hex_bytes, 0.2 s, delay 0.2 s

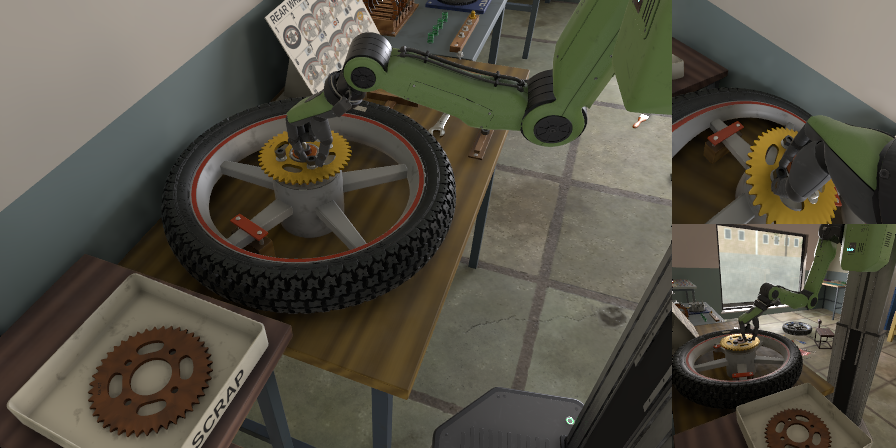R -80 599 787, -3 100 -5, -88 0 48, 9, tips 15 29 125, 16 61 126, 7 44 63, -10 43 56. Base. Camera 777, -4 70 71, 100 6 0

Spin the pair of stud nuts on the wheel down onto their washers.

80682E8047FD7ED7C9AC68008008008028118017FF8048318017F2827800800800
